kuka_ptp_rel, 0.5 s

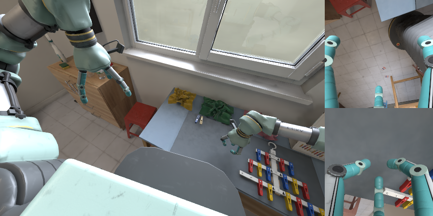R joints 81 50 -111 109 -130 84 -37, 429 -285 63, -2 -7 -100, -23 -97 8, 36, tips 0 -26 147, 22 13 147, -22 13 147. L joints 109 62 -72 125 -120 146 -79, 340 299 419, 0 0 -100, 0 -100 0, 142, tips 0 82 147, 71 -41 147, -71 -41 147. Torso joints 384. Base. Camera 100 21 674, 62 18 -76, 28 -96 0

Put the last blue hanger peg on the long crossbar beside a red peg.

R: PTP_REL {A1 -1.67, A2 -19.58, A3 5.44, A4 -23.66, A5 7.69, A6 -0.28, A7 -5.06}
R: GRIP(36.2)
L: PTP_REL {A1 0.02, A2 0.01, A3 0.06, A4 0.09, A5 0.05, A6 0.03, A7 0.07}
